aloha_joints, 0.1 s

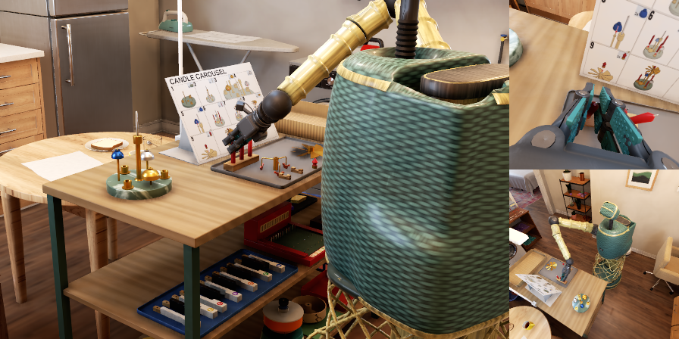R joints 123 32 41 123 36 47 108, 766 -83 86, 72 16 -67, 21 -98 0, 13. Torso joints 586. Base. Camera -852 1112 708, 74 -59 -33, -62 -79 2
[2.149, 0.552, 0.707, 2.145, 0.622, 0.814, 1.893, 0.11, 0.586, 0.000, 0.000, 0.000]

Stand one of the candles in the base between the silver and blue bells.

[2.166, 0.553, 0.707, 2.147, 0.642, 0.807, 1.883, 0.00, 0.586, 0.000, 0.000, 0.000]
